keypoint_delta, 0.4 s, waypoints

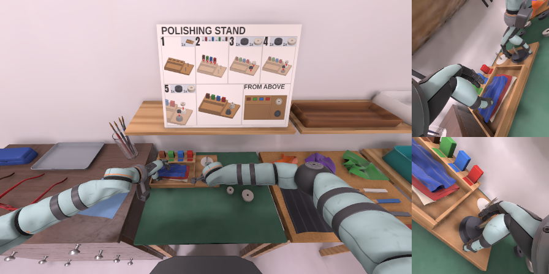R 7 612 357, -7 100 0, -1 0 100, 66, tips 12 -1 105, 18 78 105, 3 77 106. L -180 523 317, 13 97 22, -47 26 -84, 36, tips 13 -15 105, 18 -63 105, 3 -64 105. Base. Head 0 37. Camera 641, 0 70 72, 100 0 0

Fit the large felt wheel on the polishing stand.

R500498500500500496500500505t500499500i500503500m500503500 L500500500t500501500i500500500m500500500 B500500500
